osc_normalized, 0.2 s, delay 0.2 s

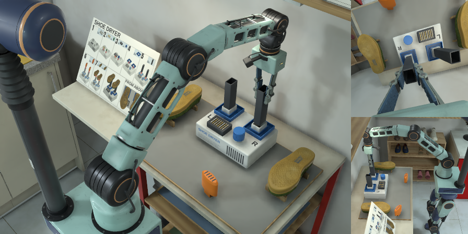R 656 -26 250, 0 0 -100, 1 100 0, 28. Base. Camera -342 -641 1187, 51 54 -67, 71 -71 -3

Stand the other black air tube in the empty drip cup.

[0.000, 0.000, -0.031, 0.000, 0.000, 0.000, 0.69, 0.000, 0.000, 0.000]
